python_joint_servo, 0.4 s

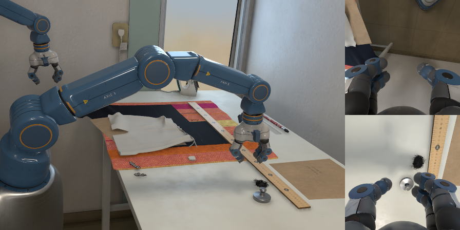R joints 38 43 -13 51 -1 66 5, 462 -626 968, 12 -3 -99, 62 -78 10, 36, tips 0 -30 116, 15 29 117, -15 29 117. L joints 12 20 16 100 -33 56 -17, 496 235 1054, 17 2 -99, -80 59 -13, 50, tips 0 37 116, 15 -35 117, -15 -35 117. Torso joints 160. Camera -661 -902 1466, 85 42 -32, 46 -88 7
right.servo_j([0.656, 0.749, -0.229, 0.893, -0.026, 1.152, 0.083])
right.gripper.move(0.036)
right.move_thumb(0.000, -0.030, 0.116)
right.move_index(0.015, 0.029, 0.117)
right.move_middle(-0.015, 0.029, 0.117)
left.servo_j([0.209, 0.344, 0.280, 1.749, -0.571, 0.975, -0.302])
left.gripper.move(0.050)
left.move_thumb(0.000, 0.037, 0.116)
left.move_index(0.015, -0.035, 0.117)
left.move_middle(-0.015, -0.035, 0.117)
torso.move(0.160)

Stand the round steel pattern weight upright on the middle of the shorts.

right.servo_j([0.780, 0.922, -0.239, 0.565, -0.018, 1.332, 0.013])
right.move_thumb(0.000, -0.031, 0.116)
right.move_middle(-0.015, 0.028, 0.118)
left.move_thumb(0.000, 0.038, 0.116)
